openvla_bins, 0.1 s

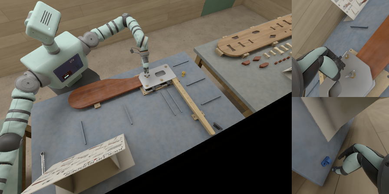R -479 561 600, 14 82 56, 96 -26 14, 16, tips 13 19 104, 13 60 105, 5 36 62. L -3 -177 964, 3 52 85, -28 -82 51, 0, tips 17 -37 68, 14 -40 105, 5 -36 62. Base. Camera 845, -3 -52 -85

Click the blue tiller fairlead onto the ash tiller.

129 130 133 128 128 128 52 128 128 128 128 128 128 128 128 128 128 128 128 128 128 128 2 128 128 128 128 128 128 128 128 128 128 128 128
